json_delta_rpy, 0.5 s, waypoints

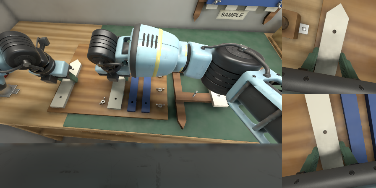R 518 90 826, 29 -3 -96, -7 -100 1, 49. L 509 303 826, 29 -2 -96, -7 -100 0, 49. Base. Head 0 60. Camera 196 0 1247, 50 0 -87, 0 -100 0

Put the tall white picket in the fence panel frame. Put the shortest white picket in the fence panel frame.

{"right": {"position": {"x": -1.0, "y": -10.8, "z": 44.6}, "rotation": {"roll": 0.0, "pitch": 0.0, "yaw": 0.5}, "grip": 0.36}, "left": {"position": {"x": -0.8, "y": -8.9, "z": 44.9}, "grip": 0.36}}
